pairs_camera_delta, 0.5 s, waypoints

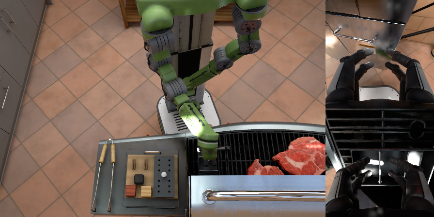R 229 233 1395, 17 42 89, 1 90 -43, 42, tips 19 -29 147, 18 29 147, -18 29 147, -18 -28 147. L 205 100 1770, 19 98 8, -98 19 -5, 28, tips 18 22 147, 18 -22 147, -18 -22 147, -18 22 147. Base. Camera 2318, -4 -43 -90

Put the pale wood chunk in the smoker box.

R: position x=-72 y=-4 z=-137 rotation rx=-2.0 ry=+23.1 rz=+17.9 grip=+16 thumb thumb_x=+0 thumb_y=-8 thumb_z=+0 index index_x=+0 index_y=+9 index_z=+0 middle middle_x=+0 middle_y=+9 middle_z=+0 ring ring_x=+0 ring_y=-9 ring_z=-1 | L: position x=+0 y=+0 z=+0 rotation rx=+0.0 ry=+0.1 rz=+0.0 grip=+1 thumb thumb_x=+0 thumb_y=+0 thumb_z=+0 index index_x=+0 index_y=+0 index_z=+0 middle middle_x=+0 middle_y=+0 middle_z=+0 ring ring_x=+0 ring_y=+0 ring_z=+0 | base forward=+0 left=+0 turn_left=+0.0
